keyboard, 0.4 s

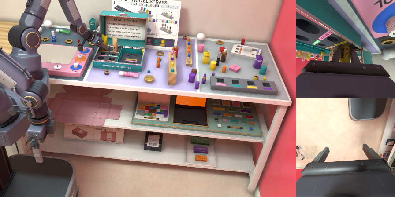R -317 821 785, 0 100 0, 8 0 100, 110. L -212 908 1676, 55 71 44, -63 0 78, 29. Base. Camera 1749, 3 61 80, 100 -5 0

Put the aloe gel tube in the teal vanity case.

L> z13
